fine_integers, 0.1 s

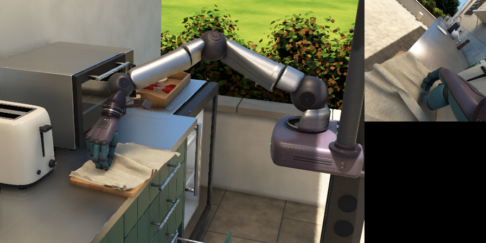R 591 366 942, -1 2 -100, 7 100 2, 9, tips 16 38 122, 23 63 124, 6 61 123, -10 41 62, -21 40 56. Camera 30 1467 1535, 27 -90 -35, -95 -30 3
59110,36561,94193,-1024,-31335,-374,925,1594,3776,12166,2325,6252,12417,645,6150,12319,-1015,4058,6159,-2114,3987,5598

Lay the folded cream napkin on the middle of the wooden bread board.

59142,36610,94182,-1025,-31334,-383,2629,1507,2599,12426,2326,6770,12521,645,6775,12523,-1015,4058,6359,-2122,3988,5844
